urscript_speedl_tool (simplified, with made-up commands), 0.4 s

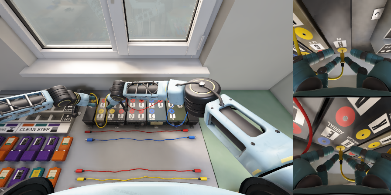R -188 549 386, -35 86 37, -74 -1 -67, 32, tips 19 -24 109, 19 24 109, -19 8 133, -19 -15 133. L -330 548 385, 6 86 51, -99 -2 16, 32, tips 19 24 109, 19 -24 109, -19 -10 132, -19 13 132. Base. Head 0 53. Camera 635, 0 80 60, 100 0 0

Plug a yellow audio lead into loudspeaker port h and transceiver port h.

right: speedl(in_tool([0.005, 0.000, -0.001, 0.00, 0.00, 0.00]), a=5)
right: rq_move(183)
right: set_thumb([0.000, 0.000, 0.000])
right: set_index([0.000, 0.000, 0.000])
right: set_middle([0.000, 0.000, 0.000])
right: set_ring([0.000, 0.000, 0.000])
left: speedl(in_tool([0.003, -0.003, -0.001, 0.00, 0.00, 0.00]), a=5)
left: rq_move(182)
left: set_thumb([0.000, 0.000, 0.000])
left: set_index([0.000, 0.000, 0.000])
left: set_middle([0.000, 0.000, 0.000])
left: set_ring([0.000, 0.000, 0.000])
set_base([0.000, 0.000, 0.000])
set_head([0.00, 0.00])
